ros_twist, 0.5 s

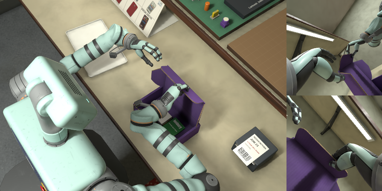R 482 -7 243, 82 3 -57, 57 3 82, 0, tips 13 35 103, 19 45 106, 5 46 106. L 483 168 225, 18 -88 -45, -18 42 -89, 51, tips 13 -8 104, 18 -71 105, 3 -71 105. Base. Camera -35 -471 1312, 31 42 -85, 81 -59 0

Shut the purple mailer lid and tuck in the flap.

right_twist: {linear: {x: -0.025, y: -0.002, z: 0.025}, angular: {x: 0.00, y: 0.00, z: -0.02}}
right_gripper: {position: 0.009}
right_thumb: {thumb_x: 0.000, thumb_y: -0.031, thumb_z: 0.007}
right_index: {index_x: 0.001, index_y: 0.028, index_z: 0.003}
right_middle: {middle_x: 0.003, middle_y: 0.018, middle_z: 0.001}
left_twist: {linear: {x: 0.008, y: 0.000, z: -0.001}, angular: {x: 0.00, y: 0.02, z: 0.00}}
left_gripper: {position: 0.050}
left_thumb: {thumb_x: 0.000, thumb_y: 0.000, thumb_z: 0.000}
left_index: {index_x: 0.000, index_y: 0.000, index_z: 0.000}
left_middle: {middle_x: 0.000, middle_y: 0.000, middle_z: 0.000}
cmd_vel: {linear: {x: 0.000, y: 0.000}, angular: {z: 0.000}}
